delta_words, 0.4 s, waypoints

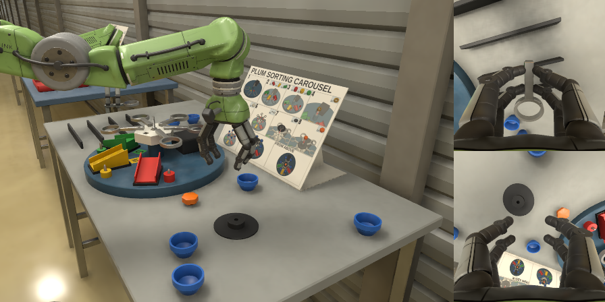R -1 334 757, 0 100 0, -90 0 44, 51, tips 19 -33 147, 18 34 147, -18 34 146, -18 -34 147. L -448 386 1406, -8 100 -4, -29 2 96, 9, tips 19 11 145, 18 -14 145, -18 -13 145, -18 12 145. Base. Camera 489, 0 39 92, 100 0 0

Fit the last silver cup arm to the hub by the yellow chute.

R near 1 tipaway 0 close 1i500500500m500500500r500500500 L right 50 up 39 near 102 cw 35 tipright 3 close 9t500469480i500543469m500543469r500458469 B500500500
